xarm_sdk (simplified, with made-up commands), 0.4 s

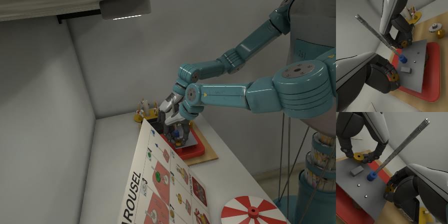R 595 -134 880, 0 -1 -100, 97 24 -1, 18, tips 16 31 124, 23 64 125, 6 64 125. L 580 -11 882, -1 1 -100, -82 57 1, 19, tips 15 -30 124, 23 -64 125, 6 -64 125. Base. Camera 624 678 1338, -3 -90 -44, -99 9 -13
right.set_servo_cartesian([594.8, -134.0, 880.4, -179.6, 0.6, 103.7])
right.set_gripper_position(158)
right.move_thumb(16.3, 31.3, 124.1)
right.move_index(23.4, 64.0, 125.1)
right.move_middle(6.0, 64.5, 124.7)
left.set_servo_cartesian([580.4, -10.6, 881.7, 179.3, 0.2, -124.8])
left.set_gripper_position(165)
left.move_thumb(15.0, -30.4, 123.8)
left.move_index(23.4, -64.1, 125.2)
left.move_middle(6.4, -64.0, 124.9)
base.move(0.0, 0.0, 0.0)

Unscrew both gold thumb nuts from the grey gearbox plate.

right.set_servo_cartesian([596.0, -134.2, 880.7, -179.5, -0.2, 144.4])
right.set_gripper_position(25)
right.move_thumb(14.9, 42.6, 121.1)
right.move_index(22.9, 60.4, 124.2)
right.move_middle(6.1, 59.7, 123.0)
left.set_servo_cartesian([581.6, -11.8, 882.8, 179.8, -0.1, -84.1])
left.set_gripper_position(36)
left.move_thumb(16.0, -40.2, 120.9)
left.move_index(22.7, -58.5, 123.9)
left.move_middle(6.2, -58.3, 122.9)
base.move(0.1, 0.1, 0.0)
